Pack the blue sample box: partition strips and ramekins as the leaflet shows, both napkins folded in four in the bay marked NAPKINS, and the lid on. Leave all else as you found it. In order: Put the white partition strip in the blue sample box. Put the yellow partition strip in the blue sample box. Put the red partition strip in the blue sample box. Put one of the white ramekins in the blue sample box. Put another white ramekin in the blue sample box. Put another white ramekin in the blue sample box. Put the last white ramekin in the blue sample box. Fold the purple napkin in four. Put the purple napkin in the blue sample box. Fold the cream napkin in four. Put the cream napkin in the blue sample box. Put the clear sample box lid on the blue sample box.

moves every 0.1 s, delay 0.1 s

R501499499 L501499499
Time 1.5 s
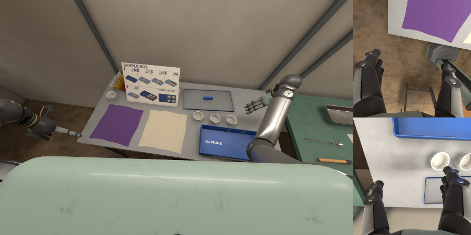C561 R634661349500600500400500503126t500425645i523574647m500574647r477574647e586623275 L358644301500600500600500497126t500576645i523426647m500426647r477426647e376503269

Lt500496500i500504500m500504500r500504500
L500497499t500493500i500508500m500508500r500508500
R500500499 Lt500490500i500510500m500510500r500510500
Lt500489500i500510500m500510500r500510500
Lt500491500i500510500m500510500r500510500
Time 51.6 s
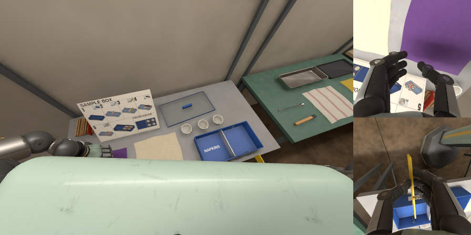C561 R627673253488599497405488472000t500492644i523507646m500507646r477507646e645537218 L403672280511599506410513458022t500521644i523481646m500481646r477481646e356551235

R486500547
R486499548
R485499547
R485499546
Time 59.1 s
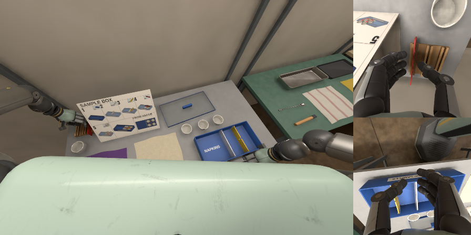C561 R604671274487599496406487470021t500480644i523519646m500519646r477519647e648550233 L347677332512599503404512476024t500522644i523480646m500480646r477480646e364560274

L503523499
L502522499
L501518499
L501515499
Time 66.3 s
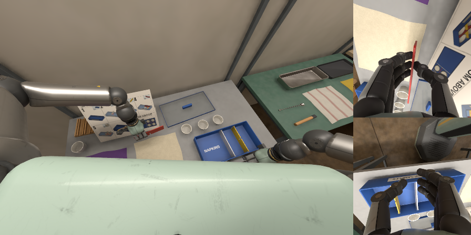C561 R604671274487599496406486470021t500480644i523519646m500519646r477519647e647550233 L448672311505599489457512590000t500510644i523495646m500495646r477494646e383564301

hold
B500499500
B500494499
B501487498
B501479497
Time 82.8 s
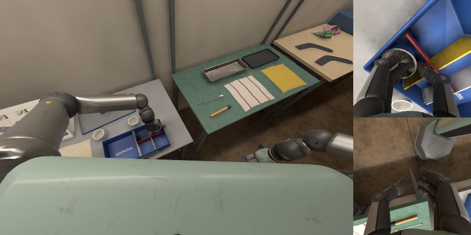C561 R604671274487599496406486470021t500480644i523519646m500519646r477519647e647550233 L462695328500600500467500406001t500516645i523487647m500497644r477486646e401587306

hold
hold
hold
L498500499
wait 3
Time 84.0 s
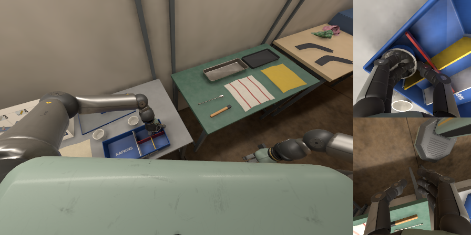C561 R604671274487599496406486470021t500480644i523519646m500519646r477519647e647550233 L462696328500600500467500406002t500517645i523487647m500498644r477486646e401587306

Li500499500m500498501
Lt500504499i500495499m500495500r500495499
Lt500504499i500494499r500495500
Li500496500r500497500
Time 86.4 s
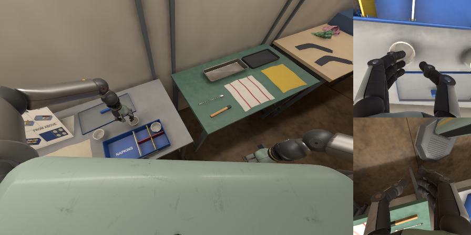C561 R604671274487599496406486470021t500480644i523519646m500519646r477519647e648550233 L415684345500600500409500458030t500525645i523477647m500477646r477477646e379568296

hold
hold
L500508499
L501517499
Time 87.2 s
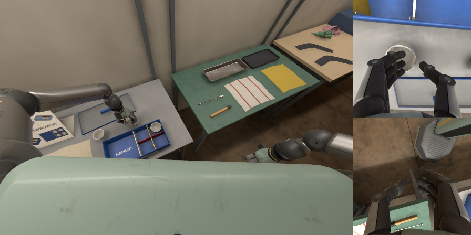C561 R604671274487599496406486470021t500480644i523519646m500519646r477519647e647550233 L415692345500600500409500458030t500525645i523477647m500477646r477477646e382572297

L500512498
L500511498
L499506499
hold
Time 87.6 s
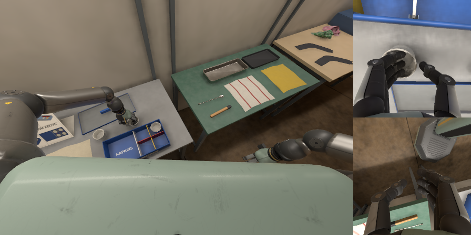C561 R604671274487599496406486470021t500480644i523519646m500519646r477519647e647550233 L415697345500600500409500458030t500525645i523477647m500477646r477477646e384575298

L500500499
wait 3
Lt500497500i500504500m500503500r500503500
Lt500496500i500505500m500504500r500504500
Lt500496500i500505500m500504500r500504500
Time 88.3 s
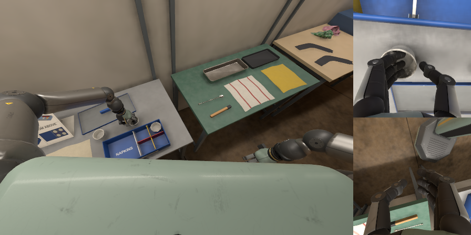C561 R604671274487599496406486470021t500480644i523519646m500519646r477519647e647550233 L415697345500600500409500458029t500524645i523478647m500478646r477477646e384576298

Lt500496500i500505500m500504500r500504500
Lt500496500i500505500m500504500r500504500
Lt500496500i500505500m500504500r500504500
Lt500496500i500506500m500504500r500505500
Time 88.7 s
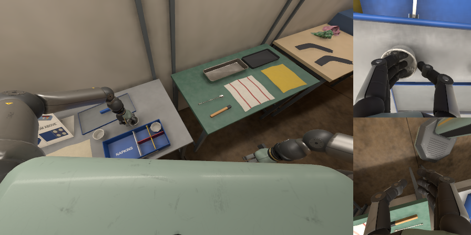C561 R604671274487599496406486470021t500480644i523519646m500519646r477519647e647550233 L415697345500600500409500458019t500520645i523484647m500483646r477482646e384576298

Lt500501500i500506500m500504500r500505500
Lt500501500i500506499m500504500r500505500
Li500507499m500504500r500506500
Li500507499m500504500r500506499
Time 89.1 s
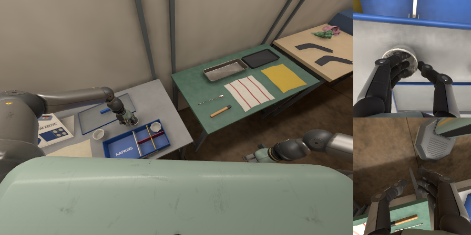C561 R604671274487599496406486470021t500480644i523519646m500519646r477519647e647550233 L415697345500600500409500458015t500520645i523488647m500487646r477486647e384576298

Lm500504500r500507499
Lm500505500r500507499
Li500505499m500505500r500507499
Lt500496499i500503499m500500499r500503499
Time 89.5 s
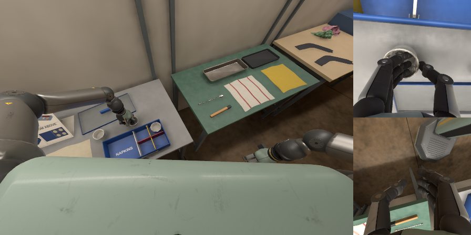C561 R604671274487599496406486470021t500480644i523519646m500519646r477519647e647550233 L415697345500600500409500458012t500522645i523492648m500492646r477489648e384576298

Lt500491497i500506498m500501499r500505498
Lt500486495i500508496m500503498r500507496
Lt500485495i500509496m500504498r500508496
L499494499
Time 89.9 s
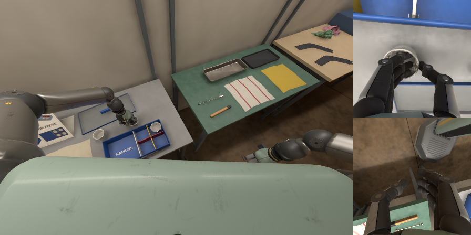C561 R604671274487599496406486470021t500480644i523519646m500519646r477519647e647550233 L415697345500600500409500458008t500521645i523492647m500496645r477490647e384576298

L500483499i500509496
L500470500i500510496r500509497
L501456499500501500500r500509496e489477497
L510455493500504500500e490478497
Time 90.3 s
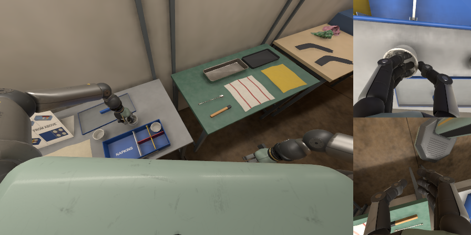C561 R604671274487599496406486470021t500480644i523519646m500519646r477519647e648550233 L416688345500600500409500458004t500519645i523491648m500498644r477489647e381572296

L525464484500511500500e495484500
L537479475500516501500e502492505
L545491471500519500500
L547498470500520500500
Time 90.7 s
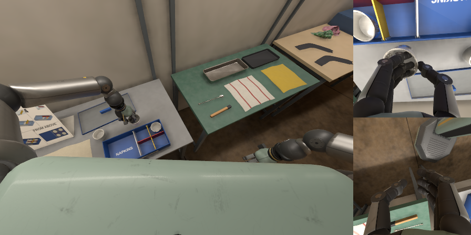C561 R604671274487599496406486470021t500480644i523519646m500519646r477519647e648550233 L427675337499600501403500474004t500519645i523491648m500498644r477490647e378565296

L547500470499520500500
L548500469499520500500t500489496i500512495
L547500469500519500500e526507521
L546500470500519499500
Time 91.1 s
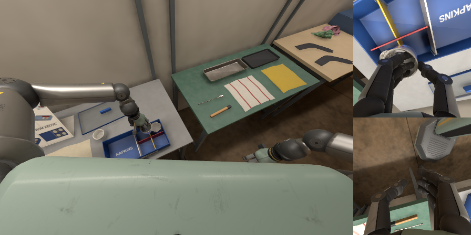C561 R604671274487599496406486470021t500480644i523519646m500519646r477519647e647550233 L448675324499600500400499504004t500519645i523491648m500498644r477490647e385568302

L546500470500519499500
L539500474500517500500
L527499481500512500500
L515499489500506499500
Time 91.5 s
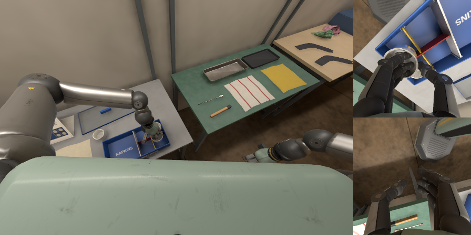C561 R604671274487599496406486470021t500480644i523519646m500519646r477519647e647550233 L466676313499600500405499530004t500519645i523491648m500498644r477490647e398572311

hold
hold
L498499499500500500500
hold
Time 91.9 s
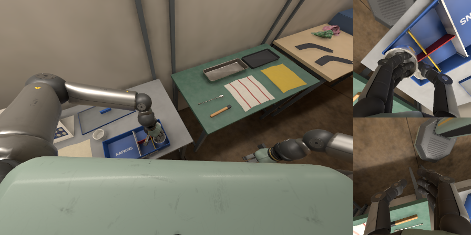C561 R604671274487599496406486470021t500480644i523519646m500519646r477519647e647550233 L469676311500600500406500533004t500519645i523491648m500498644r477490647e402573312

hold
L501509500
L502519500499500501500
L501524499
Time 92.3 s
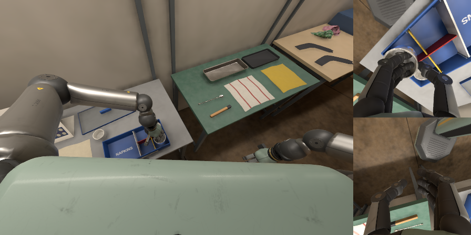C561 R604671274487599496406486470021t500480644i523519646m500519646r477519647e647550233 L469679311499600500406500534004t500519645i523491648m500498644r477490647e402574312

L500524499e507511499
L500525499e507511499
L502523498
L502518498
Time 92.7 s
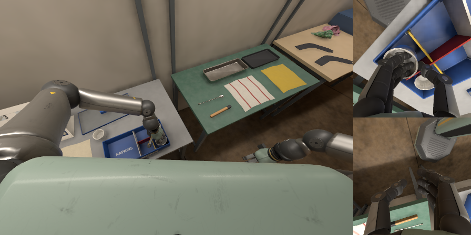C561 R604671274487599496406486470021t500480644i523519646m500519646r477519647e647550233 L470690311498600499406499534004t500519645i523491648m500498644r477490647e406580312

L501512498
L499509499
L499507499
hold
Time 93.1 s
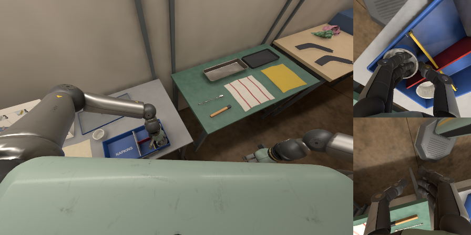C561 R604671274487599496406486470021t500480644i523519646m500519646r477519647e647550233 L470695311499600499406499534004t500519645i523492648m500498644r477490647e408584311

hold
L499500499
hold
Lt500491497i500509496r500506498
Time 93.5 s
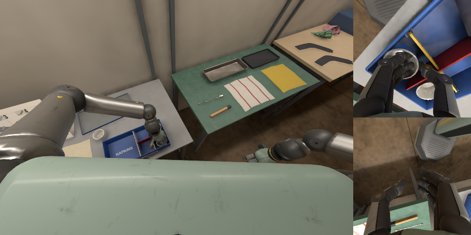C561 R604671274487599496406486470021t500480644i523519646m500519646r477519647e647550233 L470696311499600499406499534005t500520645i523492648m500498644r477490647e408584311

Lt500497499i500503499r500502500
L500500499t500501500i500499500r500499500
L501500498m500499500
Li500499500m500498500r500499500
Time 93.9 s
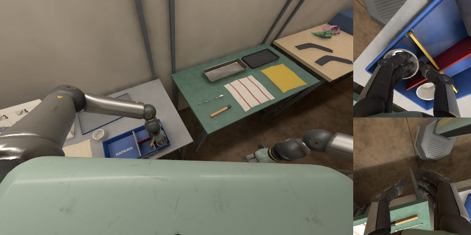C561 R604671274487599496406486470021t500480644i523519646m500519646r477519647e647550233 L471696311499600499406499534006t500522645i523491648m500498644r477489647e408584311

L501499498t500501500i500499500r500499500
Lt500503500i500496500m500496501r500496500
Lt500504499i500492499m500491501r500492499
L500500499t500504499i500489499m500488502r500491500
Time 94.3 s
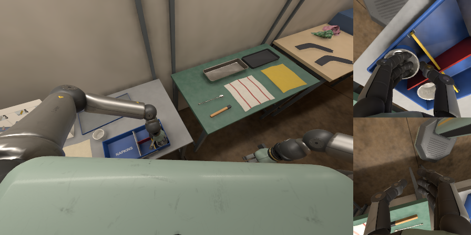C561 R604671274487599496406486470021t500480644i523519646m500519646r477519647e647550233 L471696311499600499406499534012t500524645i523489647m500494644r477487647e408584311

Lt500502500i500490499m500489502r500494500
Lt500499500i500496500r500498500
Lt500498500m500496501
L499497499t500497500
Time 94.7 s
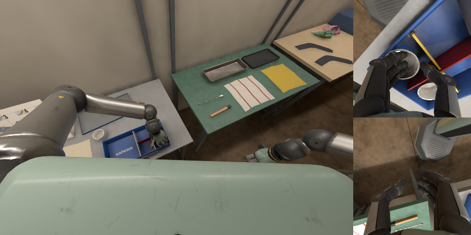C561 R604671274487599496406486470021t500480644i523519646m500519646r477519647e647550233 L471696311499600499406499534025t500526645i523481646m500483646r477481646e408584311

L499489499t500497500
L499478499t500497500m500499500
L498466500t500497500
L493461500500502500500t500501500i500497500m500496500r500497500
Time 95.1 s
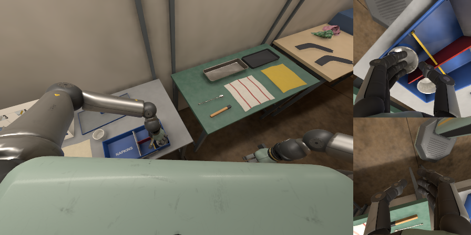C561 R604671274487599496406486470021t500480644i523519646m500519646r477519647e647550233 L471689311499600499406499534024t500523645i523481647m500482647r477481646e407582312

L476469503500509500500t500502500m500496500r500496500e477475497
L459485506500517500500i500497500e465476488
L449495508500521500500m500498500
L445500508500522500500
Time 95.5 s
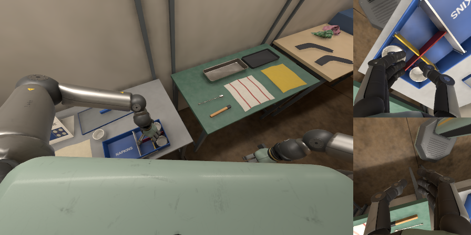C561 R604672274487599496406486470021t500480644i523519646m500519646r477519647e647550233 L459679313499600500413499549028t500524645i523478647m500478647r477477646e397572310

L445502508500522500500
L447503508500522500500
L447503508500522500500e470485473
L447502508501522500500e474486473
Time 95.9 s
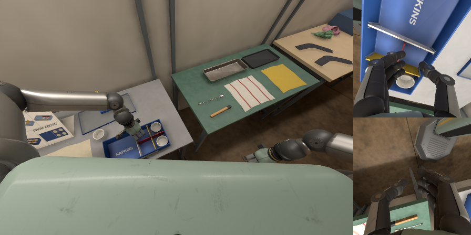C561 R604671274487599496406486470021t500480644i523519646m500519646r477519647e648550233 L436680317499600499433500575030t500524645i523477647m500477647r477477646e381566298

L446502509501523500500e477488473
L447503508500522500500e481489476
L447502509500522500500
L447502509500522500500
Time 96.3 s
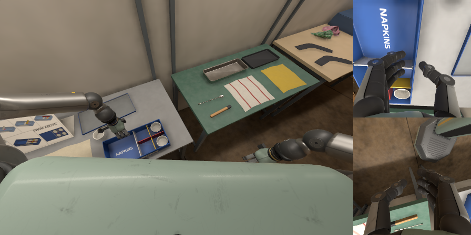C561 R604671274487599496406486470021t500480644i523519646m500519646r477519647e648550233 L413681321500600500461500592030t500524645i523477647m500477647r477477646e370561287

L447502508500522500500
L447502508501522500500
L448502508501522500500e493501486
L448502508500522501500
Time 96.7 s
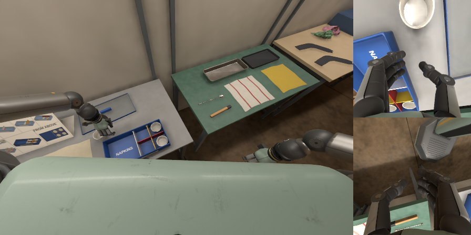C561 R604671274487599496406486470021t500480644i523519646m500519646r477519647e648550233 L390682325500600500493500600030t500524645i523477647m500477647r477477646e365558278

L450502507500521501500
L456502507501519500500
L469501504500513500500
L481500502500508500500
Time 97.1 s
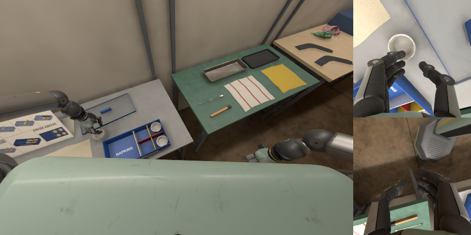C561 R604671274487599496406486470021t500480644i523519646m500519646r477519647e648550233 L370683328500600500522500598030t500524645i523477647m500477647r477477646e364558275

L493499501
hold
L500499499
hold
L500501499
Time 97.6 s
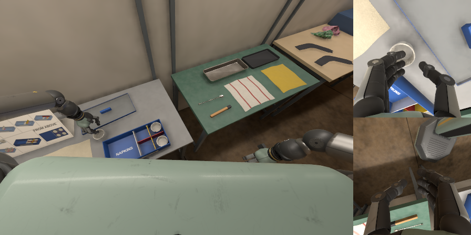C561 R604671274487599496406486470021t500480644i523519646m500519646r477519647e648550233 L367683329500600500526500596030t500524645i523477647m500477647r477477646e364559275

L501509498
L502516498
L502517498
L501515498501500501500
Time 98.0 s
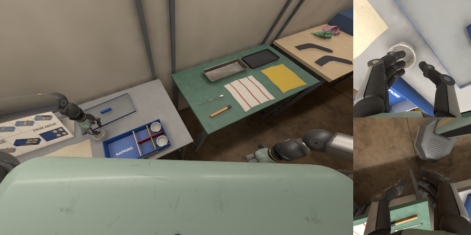C561 R604671274487599496406486470021t500480644i523519646m500519646r477519647e648550233 L367688329500600500526500596030t500524645i523477647m500477647r477477646e365560277

L501514499
L501513499
L500512499500500500500
L500511499
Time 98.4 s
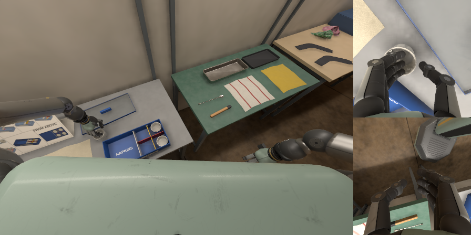C561 R604671274487599496406486470021t500480644i523519646m500519646r477519647e648550233 L367694328499600500526500596030t500524645i523477647m500477647r477477646e367564279

hold
L500501499
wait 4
L501499499
hold
hold
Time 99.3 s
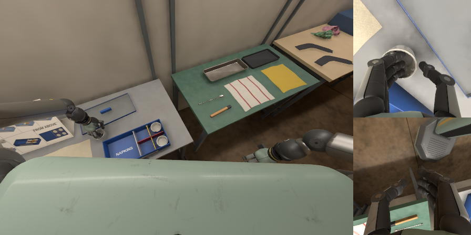C561 R604671274487599496406486470021t500480644i523519646m500519646r477519647e648550233 L368697328499600500526500596030t500524645i523477647m500477647r477477646e368566281

hold
Lt500496500i500504500m500504500r500503500
Lt500495500i500505500m500505500r500505500
Lt500495500i500505500m500505500
Lt500495500i500505500m500505500r500505500
Lt500495500i500505500m500505500r500505500
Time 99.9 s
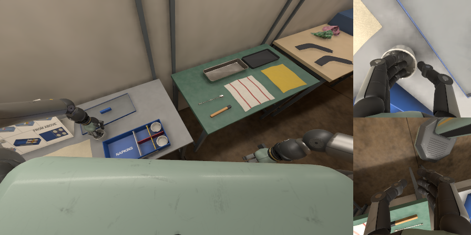C561 R604671274487599496406486470021t500480644i523519646m500519646r477519647e648550233 L368697328499600500526500596020t500520645i523482647m500482647r477481646e368566281

Lt500495500i500505500m500505500r500505500
Lt500500499i500506500m500505500r500505500
Lt500501500i500506500m500505500r500499500
Li500507500m500505500r500499500
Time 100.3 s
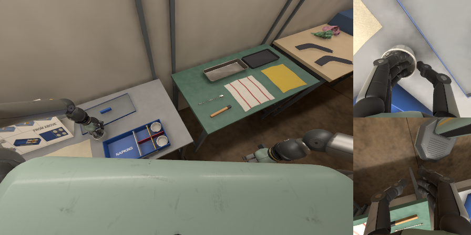C561 R604671274487599496406486470021t500480644i523519646m500519646r477519647e648550233 L368697328499600500526500596013t500518645i523486647m500488647r477485647e368566281

Li500507499m500505500
Li500508499m500505500
Lt500497499i500504498m500501499r500502499
Lt500491497i500504498m500502499r500505499
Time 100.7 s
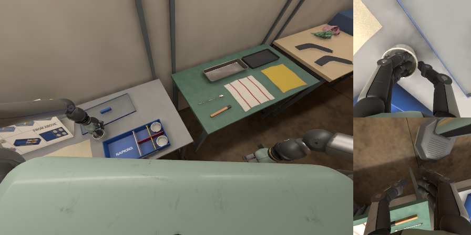C561 R604671274487599496406486470021t500480644i523519646m500519646r477519647e648550233 L368697328499600500526500596009t500520646i523491648m500493647r477484647e368566281

Lt500487495i500506497m500504498r500507498
L500494499t500486495i500508497m500504498r500508498
L500485499t500486495i500509496m500504498r500508497
L500472499i500510496
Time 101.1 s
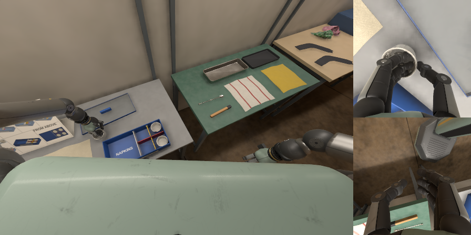C561 R604671274487599496406486470021t500480644i523519646m500519646r477519647e648550233 L368695328499600500526500596002t500516645i523490648m500497645r477484647e368565280

L500461499t500489496r500509497
L508457497i500512495
L522462493500501500500
L535473490
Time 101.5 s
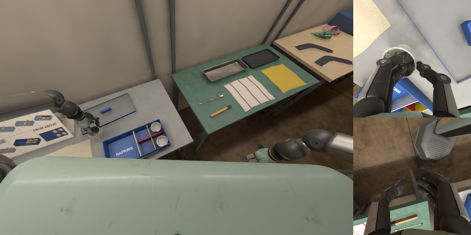C561 R604671274487599496406486470021t500480644i523519646m500519646r477519647e648550233 L370680328499600501526499596001t500516644i523489648m500498644r477485647e363558273

L545487487499501500500
L550497486499501500500
L550501486
L550501485500502500500
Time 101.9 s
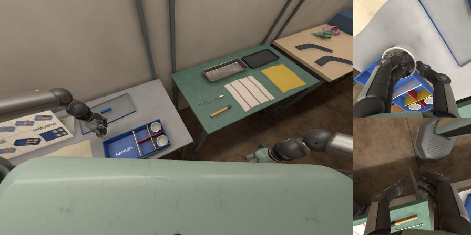C561 R604671274487599496406486470021t500480644i523519646m500519646r477519647e648550233 L390675322499600500528500596001t500516644i523489648m500498644r477485647e362556271

L550500485
L551500485500501499500
L550500484499501499500
L550500485e516505529
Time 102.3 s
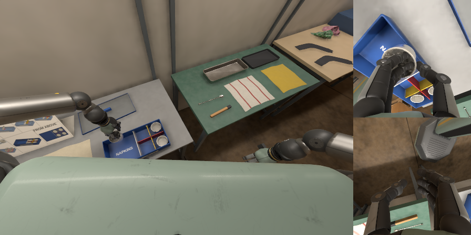C561 R604671274487599496406486470021t500480644i523519646m500519646r477519647e648550233 L411675316499600500530500595000t500516644i523489648m500498644r477485647e365559277

L552500485500502500500
L550500486500502500500
L550500485
L549500485500501499500
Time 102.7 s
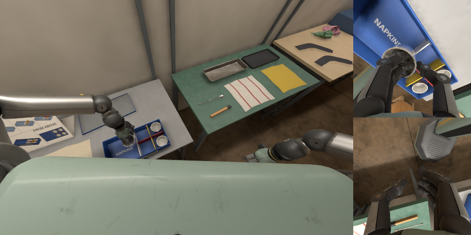C561 R604671274487599496406486470021t500480644i523519646m500519646r477519647e647550233 L433676310499600500532500595000t500516644i523489648m500498644r477485647e373562290

L546500485
L537500488500501500500
L525499492
L513499496
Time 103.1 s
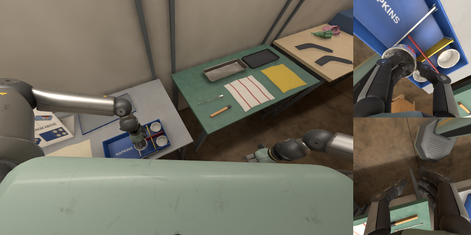C561 R604671274487599496406486470021t500480644i523519646m500519646r477519647e647550233 L451676305499600500533500594000t500516644i523489648m500498644r477485647e385568302

hold
hold
hold
hold
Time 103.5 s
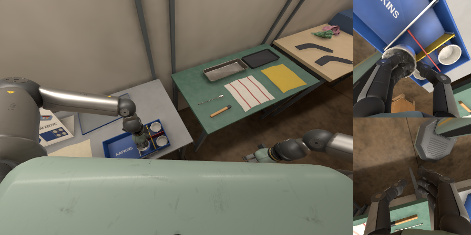C561 R604671274487599496406486470021t500480644i523519646m500519646r477519647e647550233 L453676304499600500533500594000t500516644i523489648m500498644r477485647e388569304

hold
L500511499e504504502
L500523498e507510502
L499529497
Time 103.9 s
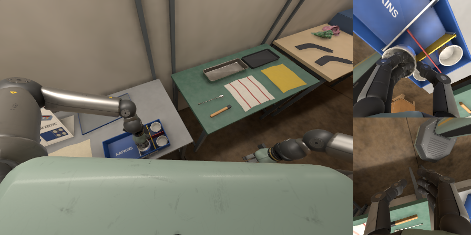C561 R604671274487599496406486470021t500480644i523519646m500519646r477519647e647550233 L453679304499600500534500594000t500516644i523489648m500498644r477485647e389570305

L499530497
L498527496
L498521496
L498515497
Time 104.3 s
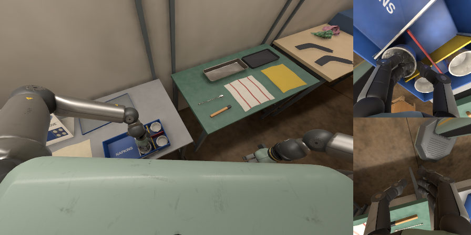C561 R604671274487599496406486470021t500480644i523519646m500519646r477519647e647550233 L453692303499600500534500594000t500516644i523489648m500498644r477485647e391577304

L499509499
L500504500
hold
L499500498
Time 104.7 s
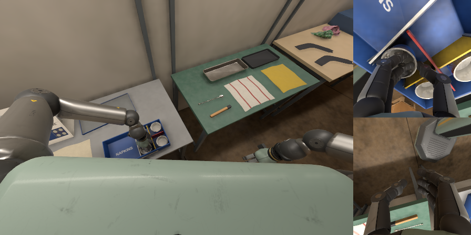C561 R604671274487599496406486470021t500480644i523519646m500519646r477519647e647550233 L453695303499600500534500594001t500516645i523490648m500498644r477485647e392580303

hold
Lt500492497i500509496r500506497
Lt500497499i500503499r500502499
L499500498t500501500i500499500r500499500
L499500498m500499500
L499500497i500499500m500498500r500499500
